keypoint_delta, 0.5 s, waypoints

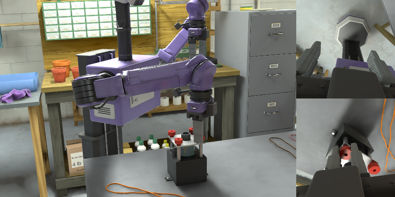R 146 403 1009, 0 100 0, -53 0 -85, 22. L 206 229 1513, 0 100 0, -51 0 -86, 94. Base. Camera 550, -1 26 97, 100 4 0

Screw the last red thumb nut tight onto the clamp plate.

R499500499496500474505500527 L500500500 B500500500
